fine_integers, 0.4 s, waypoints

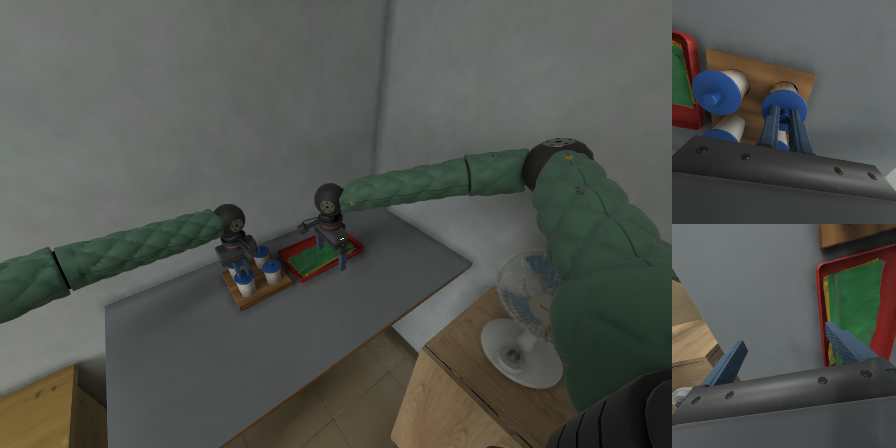R 737 -264 164, 0 0 -100, 97 23 0, 110. L 826 5 111, 0 0 -100, -23 97 0, 14. Base. Camera 149 -37 743, 75 -31 -58, -38 -92 0
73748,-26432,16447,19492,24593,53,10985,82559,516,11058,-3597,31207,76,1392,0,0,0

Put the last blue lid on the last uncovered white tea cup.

73748,-26398,16459,19486,24587,42,10985,82587,538,10257,-3603,31204,71,928,0,0,1
